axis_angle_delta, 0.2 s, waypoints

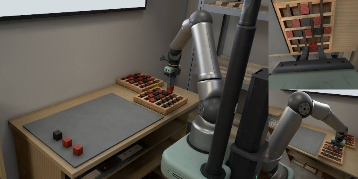R 460 -328 925, 0 0 -100, 1 -100 0, 30. Camera -338 930 1530, 60 -69 -40, -74 -67 6

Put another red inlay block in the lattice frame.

position: 0.1 -2.4 -3.2; rotation: 0.45 0.38 0.81 0.3; gripper: 0.1
